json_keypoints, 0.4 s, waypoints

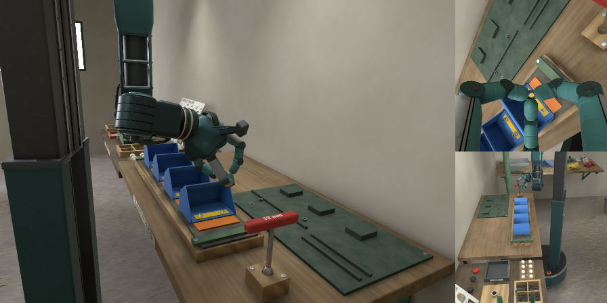R 285 -167 1028, 56 23 -80, -74 -31 -60, 10, tips 0 -13 136, 12 7 136, -11 7 136. Base. Camera 156 -745 1242, 20 95 -26, 98 -19 4
{"arm": {"points": [218.3, -194.5, 1123.9, 296.1, -162.5, 1037.1, 274.3, -171.6, 1019.2], "thumb": [0.0, -12.7, 135.6], "index": [11.7, 6.7, 135.9], "middle": [-11.3, 6.5, 135.9]}, "base": [0.0, 0.0, 0.000]}

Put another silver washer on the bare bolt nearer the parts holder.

{"arm": {"points": [219.1, -193.7, 1123.6, 295.5, -162.3, 1035.7, 276.5, -170.3, 1020.0], "thumb": [0.0, -12.2, 135.2], "index": [10.0, 5.9, 134.8], "middle": [-8.7, 4.7, 133.8]}, "base": [-2.7, -0.2, 0.210]}
